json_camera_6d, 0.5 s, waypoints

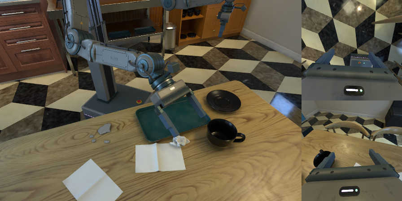R 111 63 518, 54 83 -14, -76 40 -52, 110. L 453 -439 1135, 2 74 67, -41 61 -67, 110. Camera 1330, -2 -75 -67
{"right": {"position": [0.111, 0.063, 0.518], "rotation": [0.373, -0.388, -0.843, -0.755, 0.401, -0.519], "gripper": 0.110}, "left": {"position": [0.453, -0.439, 1.135], "rotation": [0.911, 0.265, -0.317, -0.413, 0.613, -0.673], "gripper": 0.110}}

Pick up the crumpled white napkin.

{"right": {"position": [0.105, 0.078, 0.561], "rotation": [0.378, 0.147, -0.914, -0.891, 0.324, -0.316], "gripper": 0.110}, "left": {"position": [0.453, -0.439, 1.135], "rotation": [0.911, 0.265, -0.317, -0.413, 0.612, -0.674], "gripper": 0.110}}
